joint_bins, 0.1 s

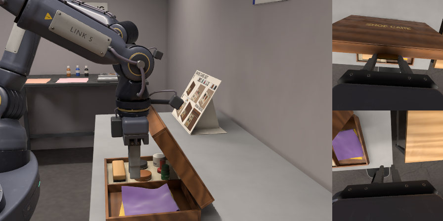R joints -15 17 -12 104 -19 62 13, 426 -227 1074, 0 0 -100, 1 -100 0, 20. L joints -16 21 8 97 -29 62 36, 474 112 1125, 21 -1 -98, 1 -100 1, 60. Torso joints 581. Base. Camera 372 -901 1366, 17 96 -24, 98 -17 1

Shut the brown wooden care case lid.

128 128 128 128 128 128 128 47 128 125 128 141 129 122 133 132 128 128 128 128
